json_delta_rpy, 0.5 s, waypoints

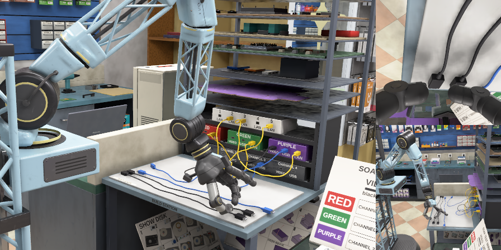R 568 -236 40, 25 -48 -84, 95 29 12, 23, tips 0 -24 158, 30 124 157, 0 22 160, -30 124 157. Base. Camera -443 -998 579, 71 67 -23, 69 -72 3

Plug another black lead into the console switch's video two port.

{"arm": {"position": {"x": 5.8, "y": -7.2, "z": -21.7}, "rotation": {"roll": 0.0, "pitch": -0.1, "yaw": -0.8}, "thumb": {"thumb_x": 0.0, "thumb_y": -0.6, "thumb_z": 0.2}, "index": {"index_x": 0.0, "index_y": -0.6, "index_z": 0.8}, "middle": {"middle_x": 0.0, "middle_y": 0.1, "middle_z": -0.1}, "ring": {"ring_x": 0.0, "ring_y": -0.5, "ring_z": 0.5}}, "base": {"forward": 0.1, "left": 0.0, "turn_left": 0.0}}
